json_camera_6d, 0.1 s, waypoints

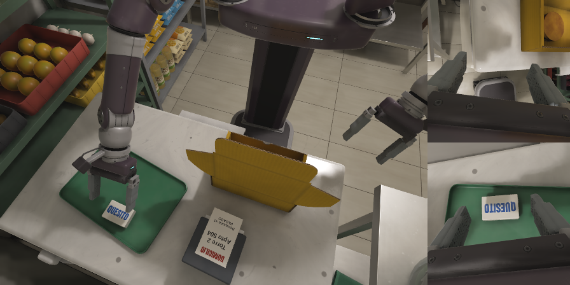R -259 146 615, -19 92 35, -95 -26 17, 94. L 388 11 618, -47 69 55, -82 -57 3, 94. Base. Camera 682, -3 -49 -87
{"right": {"position": [-0.259, 0.146, 0.615], "rotation": [-0.250, 0.297, -0.921, -0.950, -0.261, 0.174], "gripper": 0.094}, "left": {"position": [0.388, 0.011, 0.618], "rotation": [-0.333, 0.434, -0.837, -0.819, -0.573, 0.028], "gripper": 0.094}, "base": [0.000, 0.000, 0.000]}

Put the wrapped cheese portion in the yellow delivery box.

{"right": {"position": [-0.267, 0.172, 0.621], "rotation": [-0.252, 0.289, -0.924, -0.947, -0.269, 0.174], "gripper": 0.094}, "left": {"position": [0.388, 0.011, 0.618], "rotation": [-0.333, 0.434, -0.837, -0.819, -0.574, 0.028], "gripper": 0.094}, "base": [0.001, 0.001, -0.001]}
